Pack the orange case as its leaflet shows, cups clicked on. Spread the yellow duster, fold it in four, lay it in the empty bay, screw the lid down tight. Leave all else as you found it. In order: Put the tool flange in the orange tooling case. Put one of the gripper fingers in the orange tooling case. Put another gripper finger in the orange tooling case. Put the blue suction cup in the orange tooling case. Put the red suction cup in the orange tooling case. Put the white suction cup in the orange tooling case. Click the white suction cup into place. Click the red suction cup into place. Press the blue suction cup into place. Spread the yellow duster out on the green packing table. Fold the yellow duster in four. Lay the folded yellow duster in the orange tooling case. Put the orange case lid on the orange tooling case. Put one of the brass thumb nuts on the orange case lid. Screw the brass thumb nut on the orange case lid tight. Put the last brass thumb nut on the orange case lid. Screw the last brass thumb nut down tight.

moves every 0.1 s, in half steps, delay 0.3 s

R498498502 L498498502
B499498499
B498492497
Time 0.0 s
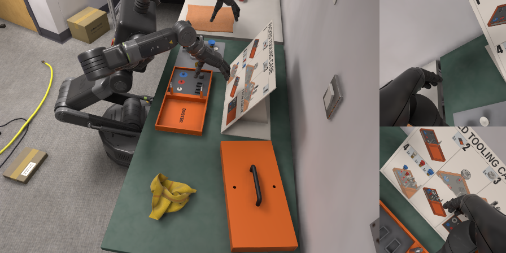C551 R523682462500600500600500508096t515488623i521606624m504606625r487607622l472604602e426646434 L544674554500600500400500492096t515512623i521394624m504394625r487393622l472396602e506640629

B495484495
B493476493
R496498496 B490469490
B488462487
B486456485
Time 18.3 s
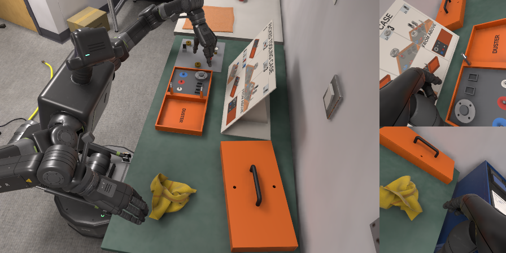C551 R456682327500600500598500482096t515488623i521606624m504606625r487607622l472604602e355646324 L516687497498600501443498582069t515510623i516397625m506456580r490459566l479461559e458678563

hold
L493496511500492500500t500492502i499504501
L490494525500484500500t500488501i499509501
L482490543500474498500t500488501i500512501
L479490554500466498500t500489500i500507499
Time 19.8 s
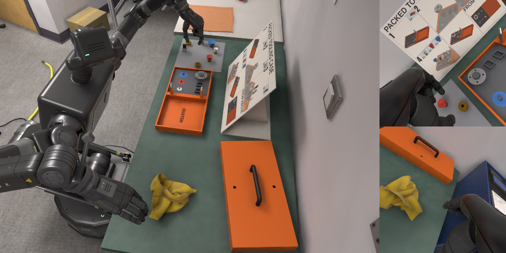C551 R456682327500600500598500482096t515488623i521606624m504606625r487607622l472604602e355646324 L506682525499600500406500533023t515480624i515426625m506456574r490459566l479461559e436681573

L476512562500476500500
L476530566500486500500
L474546568e429526510
L474548566e429530506
L479542554
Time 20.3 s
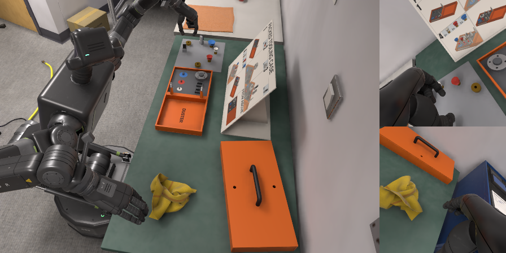C551 R456682327500600500598500482096t515488623i521606624m504606625r487607622l472604602e355646324 L501684540500600500400500510022t515479625i516428626m506456574r490460566l478461560e425685575

L485532539
L490516519
hold
L500498500
hold
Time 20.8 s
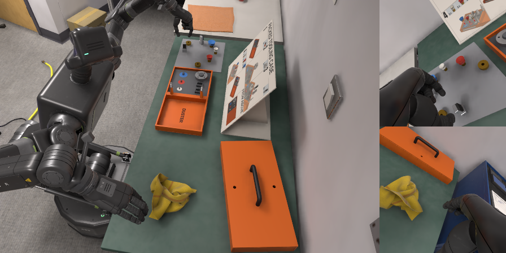C551 R456682328500600500598500482096t515488623i521606624m504606625r487607622l472604602e355646324 L496694553500600500400500510022t515479625i516428626m506456575r490460566l478461560e412690576

hold
hold
hold
L500498498
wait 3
L500508498500496500500
L500520498500494500500
L500536498500492500500
L502544500500492500500
L502546500
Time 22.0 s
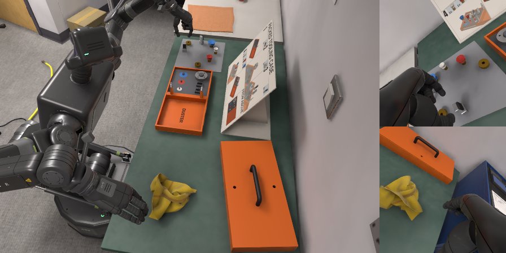C551 R456682327500600500598500482096t515488623i521606624m504606625r487607622l472604602e355646324 L497695552500600500400500508022t515479625i516428626m506456575r490460566l478461560e411690576

L500542500
L500532498
L500522500
L500512500
hold
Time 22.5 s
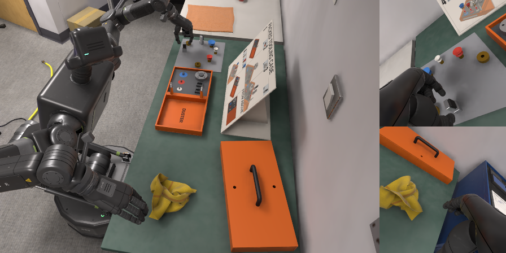C551 R456682327500600500598500482096t515488623i521606624m504606625r487607622l472604602e355646324 L497706552500600500400500504022t515479625i516428626m506456575r490460566l478461560e406691575

hold
hold
Lt500493500i500506500
Lt500487500i500512500
Lt499486500i500513500
Lt500495499i500505499m500500499
